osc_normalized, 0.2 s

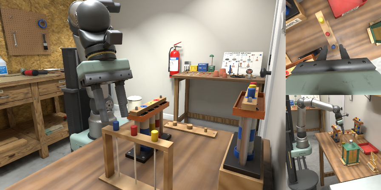R 426 -333 174, 30 -11 -95, -34 -94 0, 39. Camera 691 -622 312, -53 81 -24, 84 54 -2

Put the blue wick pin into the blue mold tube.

[0.008, -0.001, -0.081, -0.009, -0.004, -0.001, 0.29]
